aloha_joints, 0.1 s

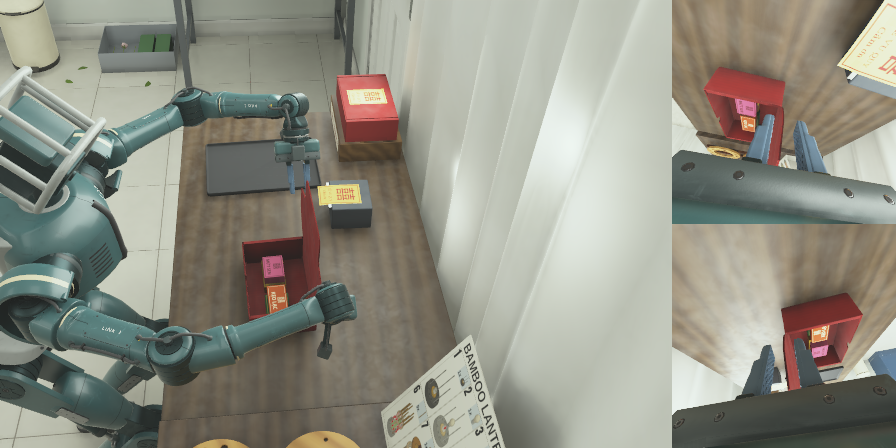R joints 97 29 -88 48 -58 91 -74, 601 -180 164, -7 52 -85, -99 -10 2, 26. L joints 90 45 -74 71 -68 88 -56, 562 222 169, 5 -52 -85, 100 10 0, 26. Torso joints 247. Base. Camera 536 -1081 1341, 7 71 -71, 100 -6 3
[1.576, 0.793, -1.295, 1.244, -1.188, 1.533, -0.979, 0.24, 1.698, 0.511, -1.542, 0.830, -1.010, 1.594, -1.298, 0.23, 0.247, 0.000, 0.000, 0.000]

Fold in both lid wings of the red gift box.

[1.581, 0.742, -1.301, 1.234, -1.192, 1.529, -0.933, 0.24, 1.701, 0.457, -1.542, 0.812, -1.013, 1.591, -1.269, 0.23, 0.247, 0.000, 0.000, 0.000]
